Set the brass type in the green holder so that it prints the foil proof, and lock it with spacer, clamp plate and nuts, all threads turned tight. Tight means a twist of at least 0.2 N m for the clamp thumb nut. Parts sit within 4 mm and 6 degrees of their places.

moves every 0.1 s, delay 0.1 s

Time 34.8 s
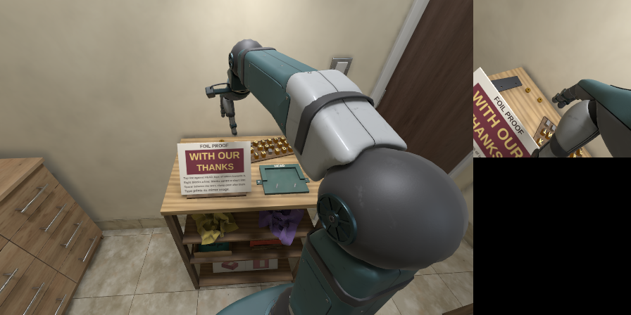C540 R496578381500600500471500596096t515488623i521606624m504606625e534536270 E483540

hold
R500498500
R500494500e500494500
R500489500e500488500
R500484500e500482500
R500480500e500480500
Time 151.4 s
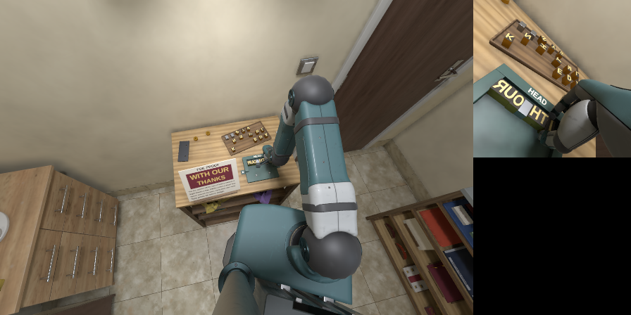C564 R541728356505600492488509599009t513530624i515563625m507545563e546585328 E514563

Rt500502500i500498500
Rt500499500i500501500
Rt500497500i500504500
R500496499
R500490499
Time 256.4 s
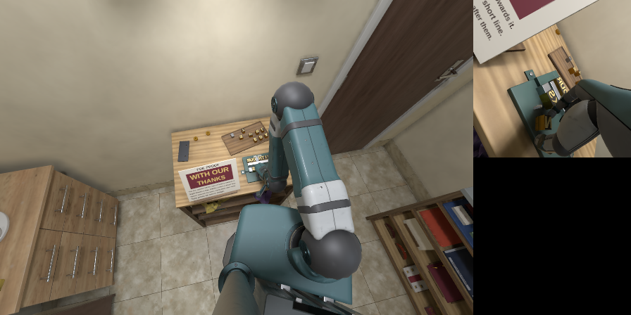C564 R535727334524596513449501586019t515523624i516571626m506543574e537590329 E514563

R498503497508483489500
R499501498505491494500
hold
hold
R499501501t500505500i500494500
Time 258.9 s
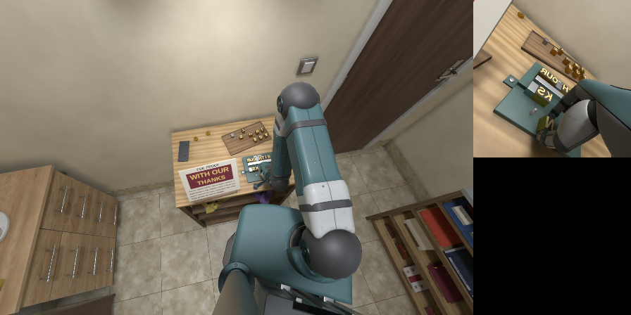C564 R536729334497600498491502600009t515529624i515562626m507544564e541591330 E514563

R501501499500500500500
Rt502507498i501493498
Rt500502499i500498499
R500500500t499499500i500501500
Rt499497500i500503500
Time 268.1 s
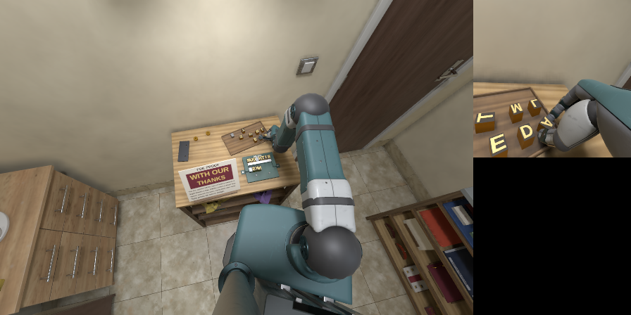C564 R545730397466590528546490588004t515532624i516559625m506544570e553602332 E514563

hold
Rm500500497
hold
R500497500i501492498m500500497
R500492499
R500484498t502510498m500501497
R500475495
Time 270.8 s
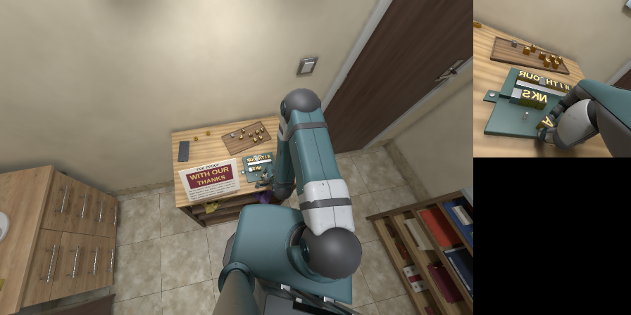C564 R537729334476597509523496597005t516532624i516559626m506545563e544596331 E514563

R496501500500475482500
R496501499501475482500
R497501499503475482500
R497501498505475483500
R497502497507476483500
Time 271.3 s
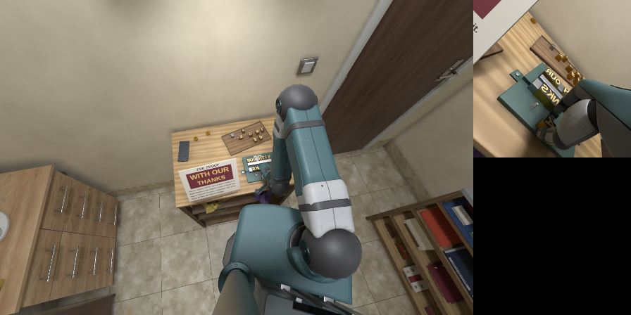C564 R537729334509599506473496596004t517533624i516559626m506545563e540593330 E514563

R498502497508476483500
R498502497510478484500
R499502497511480485500
R499502498511484487500
R500502498510487489500
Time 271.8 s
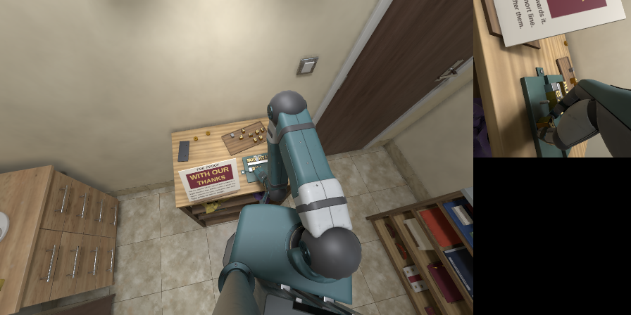C564 R537729333530591528438496579004t517533624i516559626m506545563e535599330 E514563

R500502498507491492500
hold
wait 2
Rt500504499i501495499
R500500500t500499500i500499500
R500499500t500498500i500502500
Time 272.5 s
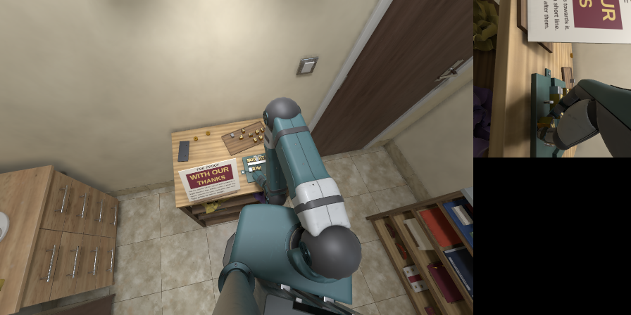C564 R537729333536583544425497567004t516533624i516559626m506545563e534604331 E514563

R500499501500501501500t500496500i499504500
R501498502495506505500t500490500i500512499m500500502
R501497503490513510500t499491500m500500504
R502496503487519515500t499495500i500507500m500499504
R502495503485525518500m500498508
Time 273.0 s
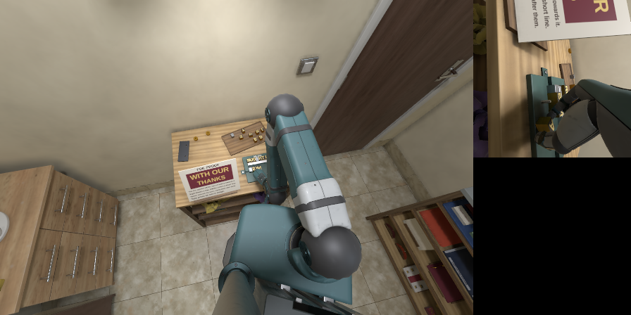C564 R537729333533588534432497573018t516524625i515569625m506545565e535600330 E514563

R503495503486528520500i500499500m500499507
R503496503489530521500m500500506
R503497502493530521500m500500502
R504498502495531521500m500500502
R505499500497531521500
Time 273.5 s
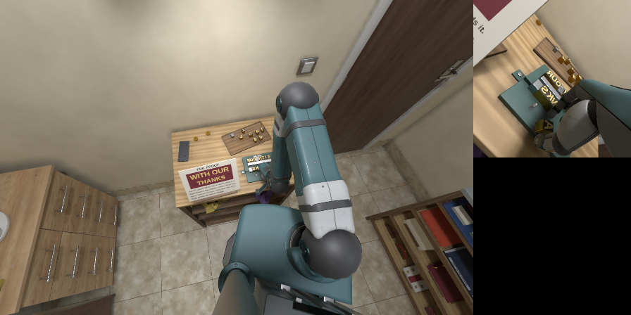C564 R537727334506600503478498597019t515523625i515570625m506543573e541590329 E514563

R505501499499530521500
R504502498502529521500
R504503498505529522500
R504504497508527522500
R504504497509524522500
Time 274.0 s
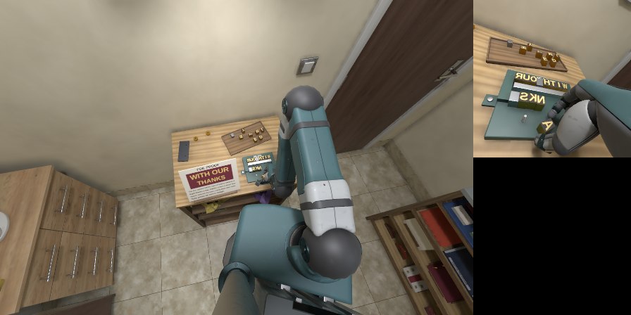C564 R538727333469595510533500595019t515523625i515570625m506543574e545596331 E514563

R503504497509519519500
R502503497509513514500
R501502498506507508500
hold
R501500500
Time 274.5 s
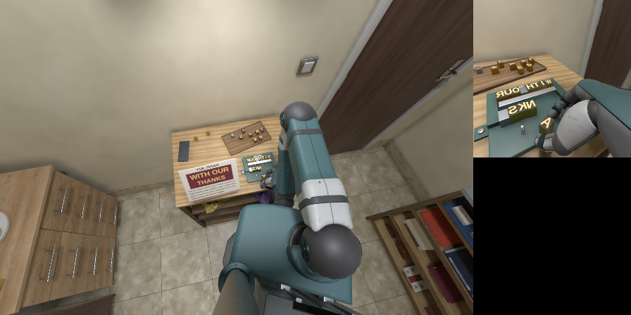C564 R538728333450579535559502580019t515523625i515570625m506543574e547611333 E514563

hold
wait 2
Rt500506500i500496500
hold
Ri500496500
Rt500505500i500495500
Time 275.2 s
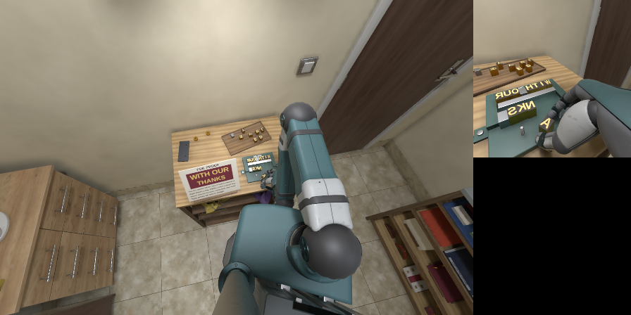C564 R538728333450579536560501580014t516527625i516568625m506543574e547611333 E514563

Rt500505500
Ri500495500
Rt500502499i500497499
Rt500506498i501493498m500500498
Rt500509497i501491497m500500497
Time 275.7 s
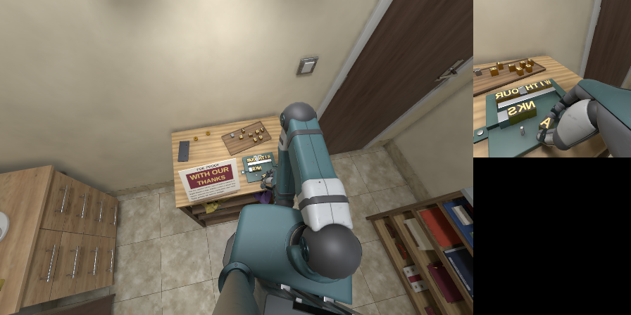C564 R538728333450579536560501580009t516530625i515565626m506543574e547611333 E514563

hold
R500500501498497497500t501510498i501491498m500500497
R500501502494493491500m500500497
R499501502491488487500m500500497
R498501503490484484500m500500497
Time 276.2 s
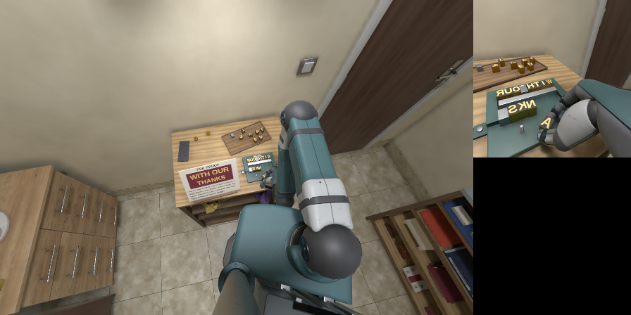C564 R538728333452581533557501582008t515531624i515564625m507543571e547608333 E514563

R497501503491481483500
R497500502492479483500t499509497m500500497
R497500502494478483500
R496501501496477483500m500500497
R496501501497476483500
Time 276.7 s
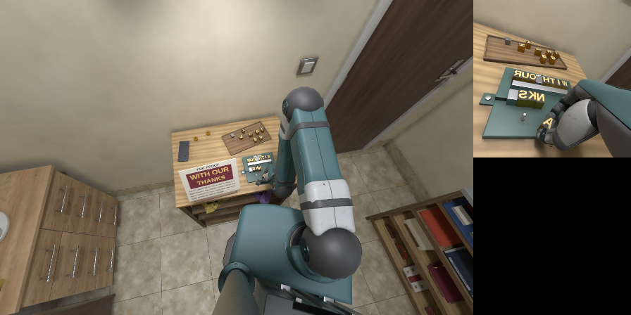C564 R538729334472596507529501596008t517531625i515564625m507543567e545595331 E514563

R496501501498476484500
R497501500500477485500t499509498m500501498
R497501500501478486500
R498501500501481488500
R498501500502484490500
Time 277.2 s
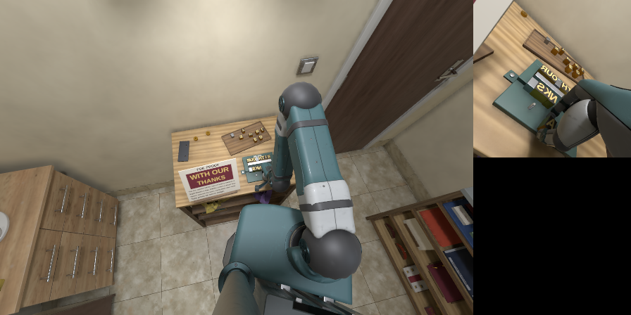C564 R538729334503600499484502599008t516531624i515564625m507544563e541591330 E514563

R499501500502489493500
hold
hold
hold
R504499500500500499500
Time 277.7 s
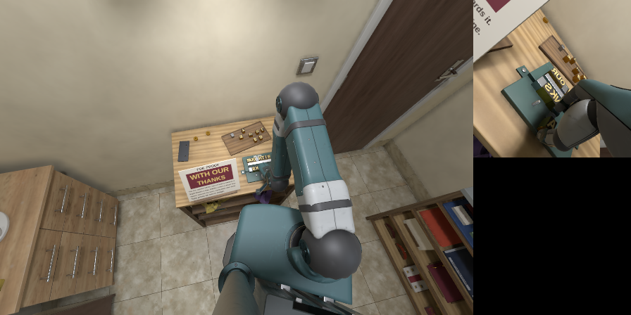C564 R538729334513599502468502595008t515531624i515564625m507544563e540591329 E514563

R508498503
R505498512501500499500
R500499522
R497500524
R496500521
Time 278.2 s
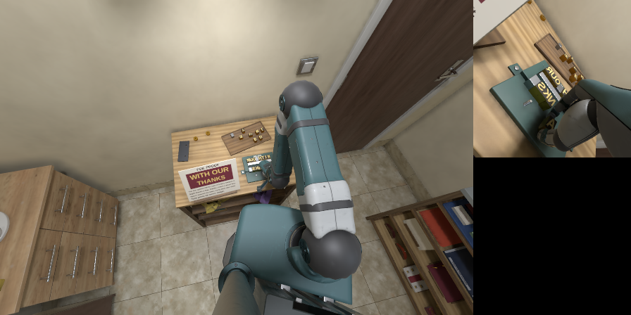C564 R539728339515599503468502595008t515531624i515564626m507544563e542589329 E514563

R494499514500500501500
R493500507499500502500
R493500502
R494500501500500501500
R497500500
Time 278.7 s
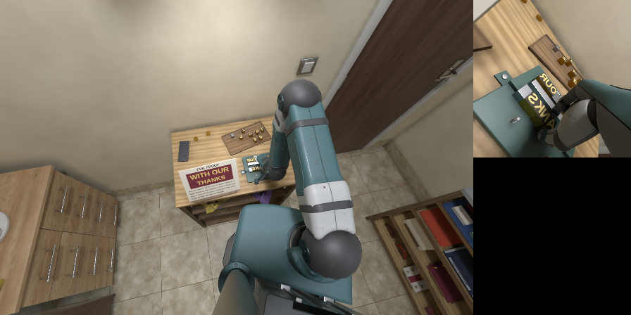C564 R536729345514599502468502595008t515531624i515564626m507544563e540588329 E514563

hold
hold
R499500499t501505499i501495499
R499501499t501500500i500499500
Rt500498500i500502500
R500500500t500496500i500504500
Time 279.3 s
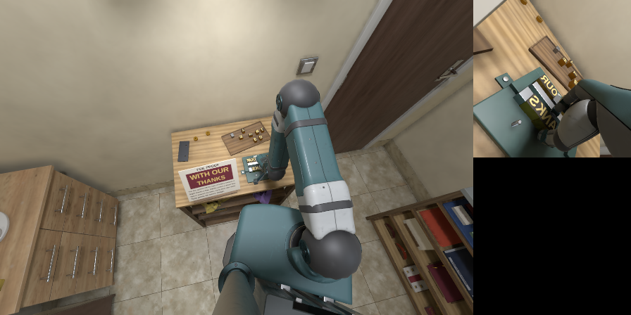C564 R535729345513599502468502595009t514530625i515564626m507544563e539588329 E514563

R500495499t500496500i500505500
R501489499i500503500
R500482501t501498500m500499505
R497478506m500499506
R488483521499500501500m500500506
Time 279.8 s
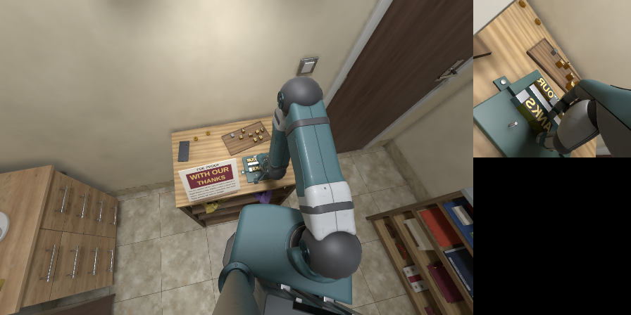C564 R535725345513599503468502595016t514526625i515569626m507544564e540584327 E514563

R479490538498499502500m500500503
R472496551497499502500m500500502
R469499556497500503500m500500502
R468502557497501503500
R469505554498501503500m499500502
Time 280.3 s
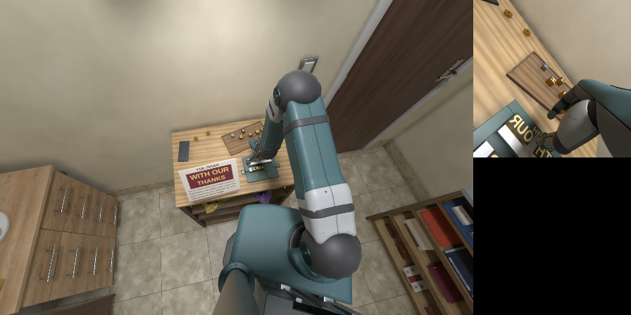C564 R526720362510599499467504594016t514526625i515569626m507543570e535579325 E514563

R473507547498501502500m499500502
R478507538m500500502
R484505528499501501500m500500502
R488503519500501501500m500500502
R493502510
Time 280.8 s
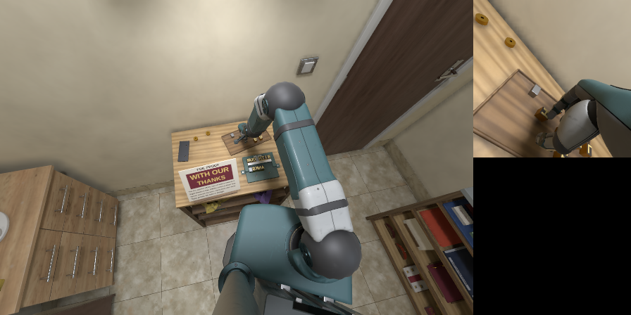C564 R511723388506600494469508595016t514526625i515569626m506543573e531589327 E514563

R498501503
hold
hold
R500502504500500500500t501501500i500498500
R499505508t501505499i501494499
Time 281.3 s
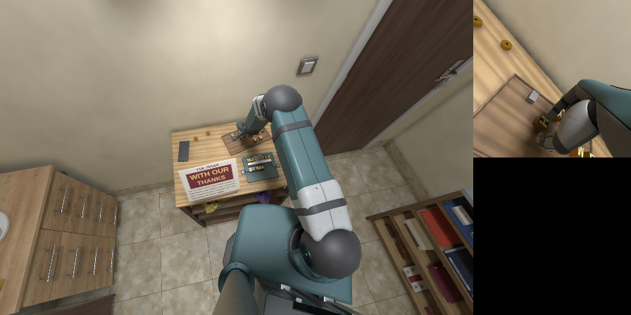C564 R509723391506600494469507595016t515526625i515569626m506543574e530591328 E514563

R499508509t500503500i500496500
R499510507t500504499i500495499
R499510504t500499500i499500500
R500510501t500499500
R500508501t500499500
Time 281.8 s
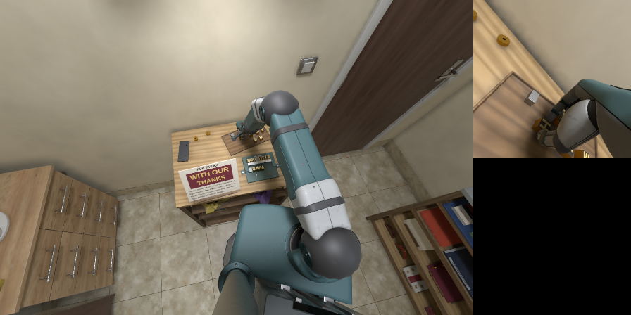C564 R509728394506600494469507595010t515529624i515564625m506543574e530596329 E514563

R500506500
hold
R500501500
hold
hold
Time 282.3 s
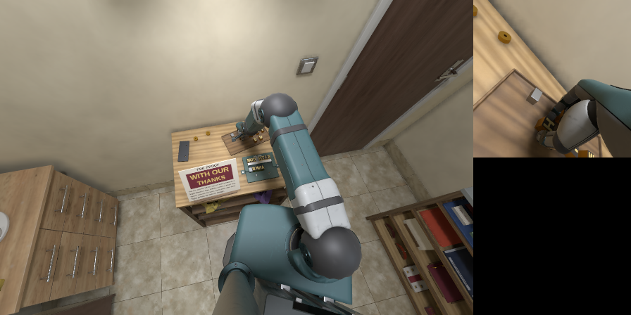C564 R509730394506600494469507595010t515529624i515565625m506543574e530599329 E514563

Rt500504500i500495500
hold
Ri501495500
Rt500503500i501495500
Rt500501500i500498499
Rt501504499i501495498m500500499
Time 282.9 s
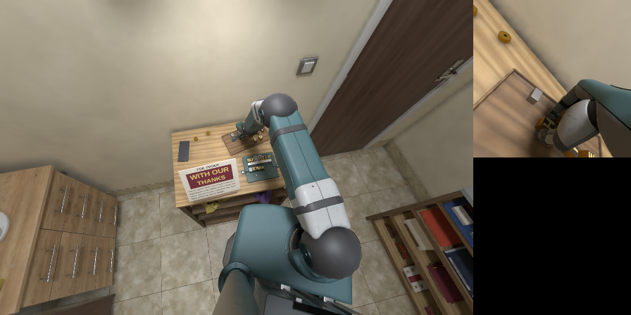C564 R509730394506600494469507595005t515532624i516561626m506543574e530599329 E514563

Rt501508498i501492497m500500497
hold
R500498500t500508498i501492498m500500497
R500494500m500500497
R501487499t500509498m500500497
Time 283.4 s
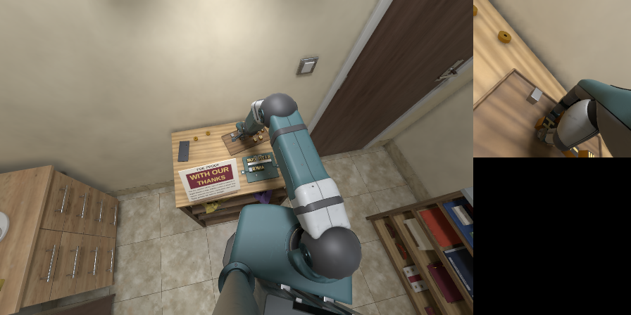C564 R509730394506600494469507595004t515532624i516559625m506543571e530599329 E514563

R502478497t501509498m500500497
R504471492
R511474476500501500500m500500497
R519483459500502500500
R524492447501503500500
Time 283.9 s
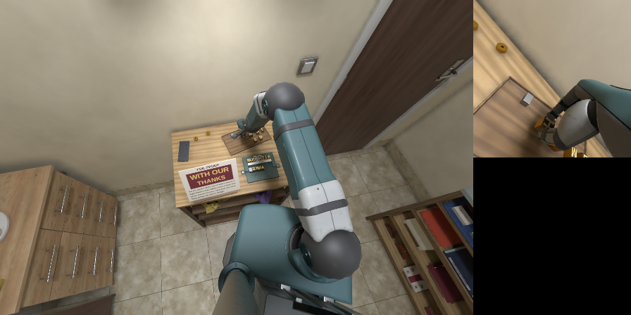C564 R511719390506600495469507595004t515533624i516559625m506544567e531587326 E514563

R527497442501503500500i501491497m500500497
R528500440500503500500
R528502441500503500500
R528505441500504500500m500501499
R527508442500504500500
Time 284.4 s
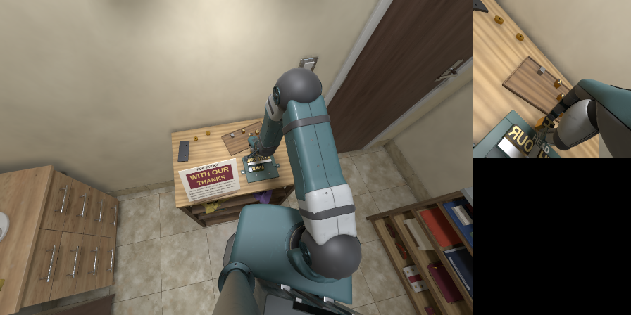C564 R523717363505600496474505596004t515533624i516559625m506544564e536576324 E514563

R525509447500504500500
R522510456500504500500
R515516470500503500500
R508521484
R503519494
